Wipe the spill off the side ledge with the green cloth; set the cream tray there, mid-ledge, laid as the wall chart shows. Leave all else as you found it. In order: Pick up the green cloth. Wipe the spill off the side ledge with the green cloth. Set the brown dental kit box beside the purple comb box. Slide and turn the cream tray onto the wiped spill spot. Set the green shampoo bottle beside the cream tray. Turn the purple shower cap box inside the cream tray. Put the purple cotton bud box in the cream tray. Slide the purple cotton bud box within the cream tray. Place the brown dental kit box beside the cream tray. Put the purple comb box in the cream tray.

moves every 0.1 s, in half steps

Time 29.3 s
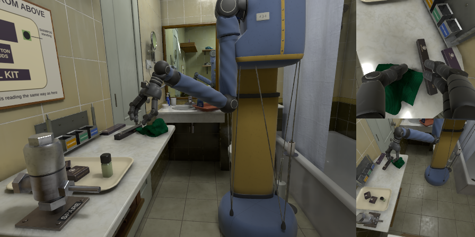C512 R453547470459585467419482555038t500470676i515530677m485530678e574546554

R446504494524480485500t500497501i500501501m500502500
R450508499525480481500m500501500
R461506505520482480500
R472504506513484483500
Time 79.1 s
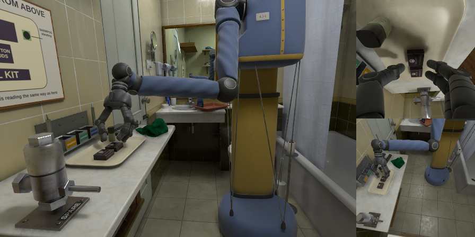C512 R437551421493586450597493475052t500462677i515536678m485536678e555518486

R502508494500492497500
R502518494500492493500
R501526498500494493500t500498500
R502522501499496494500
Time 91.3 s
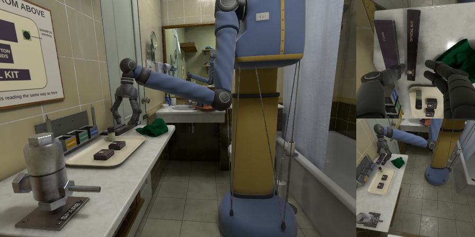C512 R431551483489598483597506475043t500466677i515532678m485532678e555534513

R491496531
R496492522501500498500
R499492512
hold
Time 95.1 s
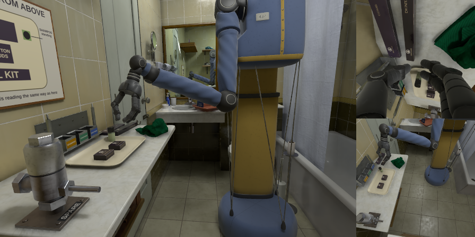C512 R433544470472591470594519471022t500477676i515521678m485522678e563536518

R499502522505500494500t500491500i500509500m500509500
R494508541509500489500
R489512557512498484500
R486516565513498483500
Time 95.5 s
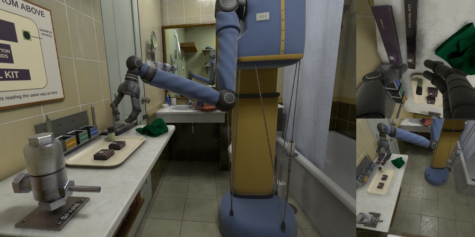C512 R432546478479595476595514472039t500468677i515530678m485530678e560534514

R488518561515498481500
R493512548511498486500
R498506529507500490500
R502500514
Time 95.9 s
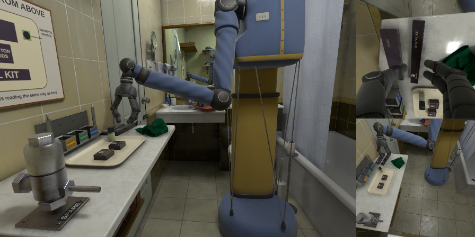C512 R430550487490598483596505474040t500468677i515530678m485531678e554533512

R501496506503500500500
hold
hold
R502508501501500496500
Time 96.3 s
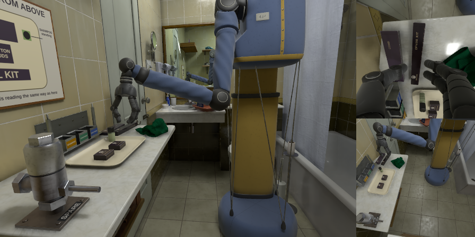C512 R429550488490598484596505474040t500468677i515530678m485531678e553533513

R502518501502500494500
R502526501503500492500
R503530502503500490500
R503528502503500490500
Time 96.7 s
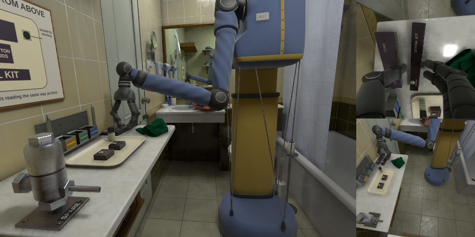C512 R430556488497599486597500474040t500468677i515530678m485531678e551533514

R502522501503500492500
hold
R504502501
hold
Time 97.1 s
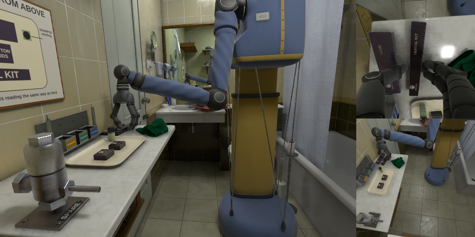C512 R430559488500599488597497474040t500468676i515530678m485531678e549533515

R503502502498498499500i500501500
hold
hold
R502502501t500503501i500496500m500496500
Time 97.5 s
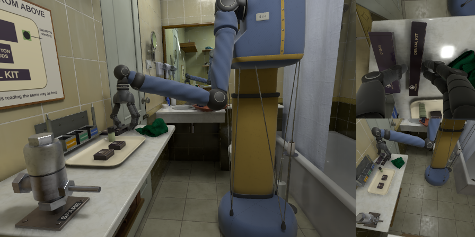C512 R430559488500599487597497475040t500468676i515530678m485531678e549533514

R499500502t500511500i500489500m500489500
Rt500502500i500498500m500498500
Rt500505499i500497499m500497499
Rt500505499i500497499m500497499
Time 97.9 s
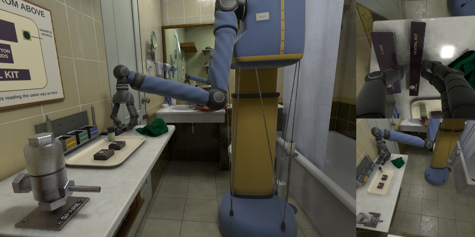C512 R429559488500599488597497475030t500473676i515525678m485525678e549533514

hold
hold
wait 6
R503498502
R503496502
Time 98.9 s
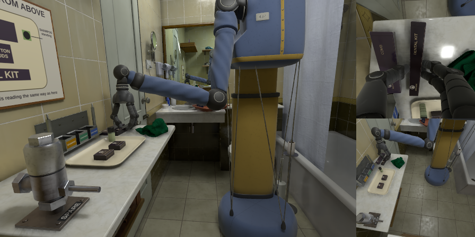C512 R429558488500599487597497475025t500475676i515523677m485523677e549533514

R502492501
R503486500
R504476495499502504500
R507468488495504509500t500502499
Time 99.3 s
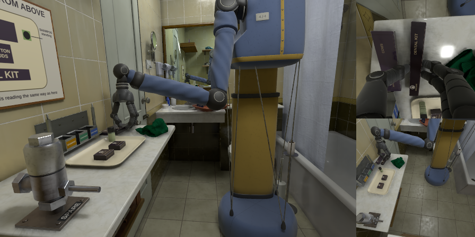C512 R429556488499599487597497474025t500476676i515523678m485523678e549533513

R512456474491508518500
R516448457486510527500
R521450440484510533500
R522454426483508532500
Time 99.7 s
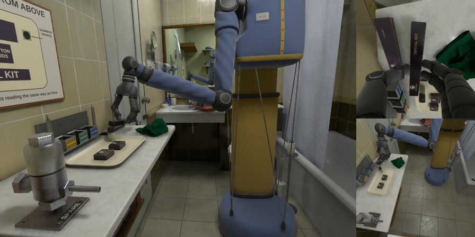C512 R431547478480596480594512468025t500475676i515523678m485523678e558536518

R524464410485500526500
R525476398487494517500t500503500i500498500
R527488392491490508500
R531496390494488498500t500503499
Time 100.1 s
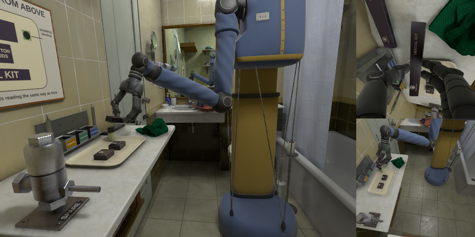C512 R437542457468590472592523468025t500476677i515523678m485523678e558539528

R540502392496490489500
R548508395498494483500i500497499m500497500
R545516399503494482500t500503499
R538522398509492482500
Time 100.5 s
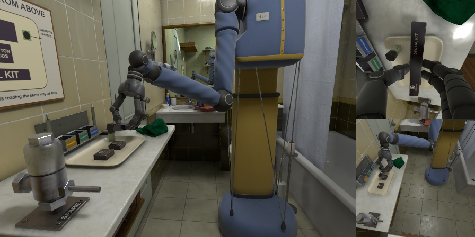C512 R446544434479593471596513473025t500476676i515523678m485523678e557535516

R521526403512490484500
R508526408514488485500
R501520433511488489500m500497499
R500510460506492495500
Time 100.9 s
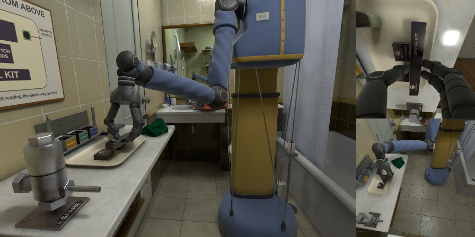C512 R448551415492598479598505482025t500476676i515523678m485523678e547528506

R502502484503496500500
hold
Rm500498499
hold
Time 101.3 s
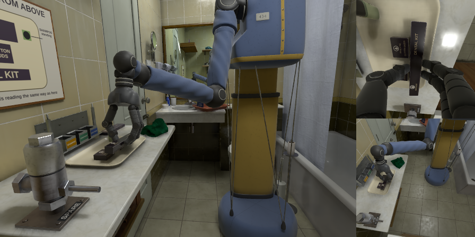C512 R448551413492598481599505484025t500476676i515523678m485523678e545527505

R502500501t500502500
R501504498504500495500
R501510498506500492500
R500516497506500492500
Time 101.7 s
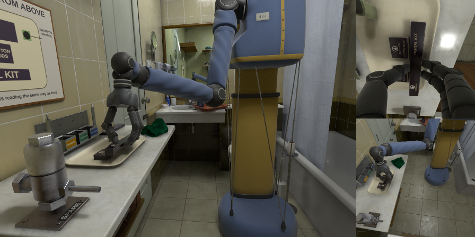C512 R448553412495598483599502484025t500475677i515522678m485523678e544526503

R500522500508498493500
R502518501506498495500
R503514502504500495500
hold
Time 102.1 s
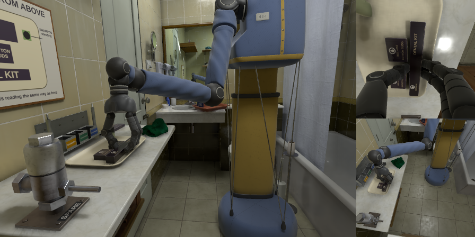C512 R448558412500599487599498485025t500475677i515522677m485523678e542525501

hold
Ri500499500m500499500
R502496501t500501500i500499500
Rt500499500i500501500m500501500
R502494501t500498500i500502500m500502500
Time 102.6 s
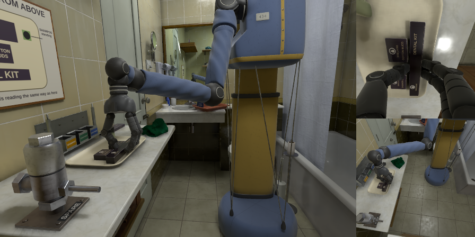C512 R448558412500599488599498485026t500474677i515522678m485523678e541525501

R503482502498500503500t500496500i500504500m500504500
R503468502495500506500
R505462504494500508500i500503500
R503464502492500507500i500502500
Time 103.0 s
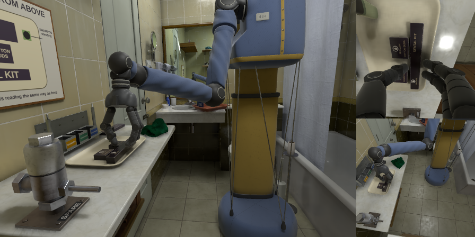C512 R448552412496599484599502485033t500471677i515526678m485527678e543525502

R503478502m500501500
Ri500501500
R502496501
hold
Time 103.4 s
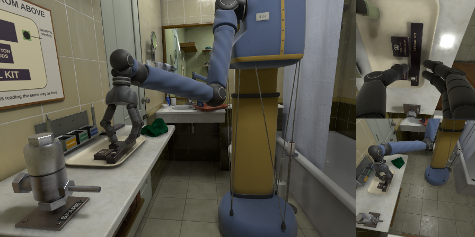C512 R448550412495598483599502485034t500471677i515527678m485527678e544526501

R502496504499502502500t500496500i500504500m500504500
R505494516495508504500t500488500i500513500m500512500
R506492532491514505500t500480500i500521500m500520500
R505488549487520507500t500475500i500526500m500526500
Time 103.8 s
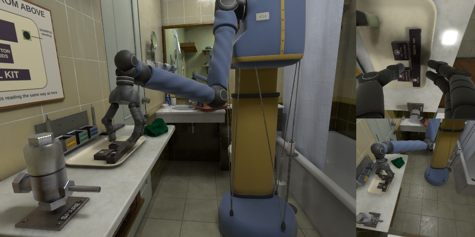C512 R448550416491597478597504477062t500457677i515542678m485541678e547528505

R505486559484528508500t500478500i500522500m500523500
R505488562482532507500
R505488559481532505500i500507500
R504490554479532504500
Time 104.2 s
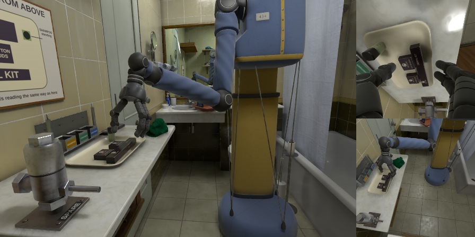C512 R449547428481593468589503455098t500439677i515559678m485560678e556535517

R502490550480534503500
R502488547483534499500
R502488544483534499500
R501490541484534498500
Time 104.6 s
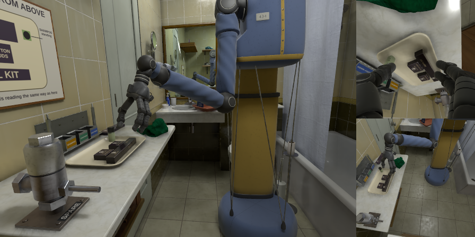C512 R448545438472588462575495433099t500439677i515560678m485560678e564540528

R501488538485534496500
R499486534484534495500
R500490533484534495500
R501488528485534493500
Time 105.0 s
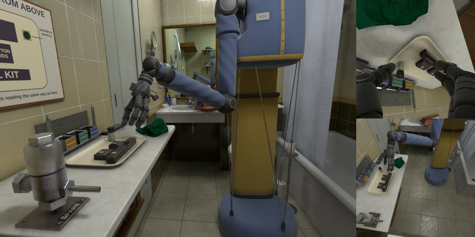C512 R448544445466585460555483418099t500439677i515560678m485560678e567543537

R499488527485534493500
R496488525485534493500
R496490525485534491500
R497488523485534491500
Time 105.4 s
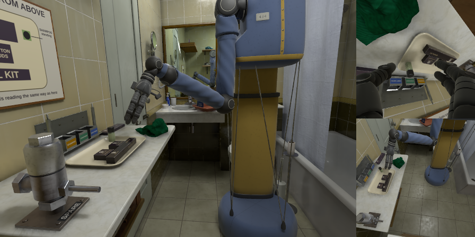C512 R447541450461583459531470410099t500439677i515560678m485560678e567544545

R497492523485534491500
R495492524486532489500
R495492524486532489500
R493492525486534489500
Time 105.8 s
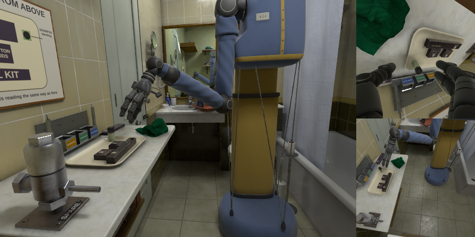C512 R445540455458582461505459409099t500439677i515560678m485560678e566545551

R492494527486532489500
R491494525486532489500
R489496527487532487500
R487496530487532487500
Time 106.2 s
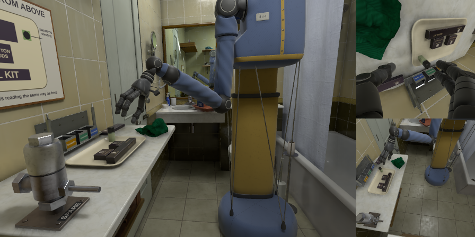C512 R442540460456582462479450416099t500439677i515560678m485560678e565545555

R486496527485534486500
R485498529487534487500
R484498531488532486500
R483500532488532486500
